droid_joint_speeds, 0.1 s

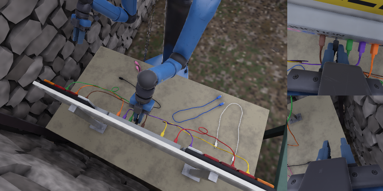R joints 20 0 145 14 -104 -12, 464 -301 297, 67 0 -74, 0 -100 0, 26. L joints -1 24 110 -6 -104 9, 624 225 271, 50 9 -86, 18 -98 0, 11. Torso joints 683. Base. Camera 743 393 1042, -27 -26 -93, -59 81 -5

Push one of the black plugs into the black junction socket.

[0.00, 0.00, 0.00, 0.00, 0.00, 0.00, 0.72, 0.03, 0.07, -0.13, 0.01, 0.05, -0.01, 1.00, 0.000, -0.004, 0.000, 0.00]
